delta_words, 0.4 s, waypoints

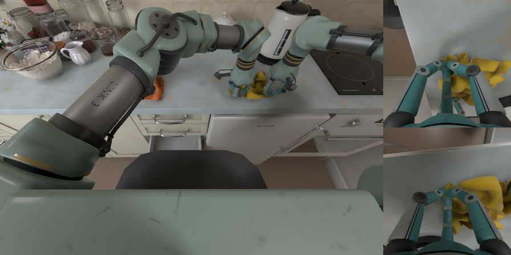R 338 458 440, -2 100 0, -82 -2 57, 2, tips 0 -9 147, 6 5 147, -7 6 146. L 194 458 431, 9 99 5, -55 1 84, 0, tips 0 8 147, 6 -4 146, -7 -5 148. Base. Head 0 60. Camera 1384, 0 87 50, 100 0 0

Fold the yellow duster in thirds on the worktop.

R up 13 cw 1 open 46t500534474i461477458m537477461 L left 2 up 13 cw 2 open 51t500466474i463522461m540525455 B500500500
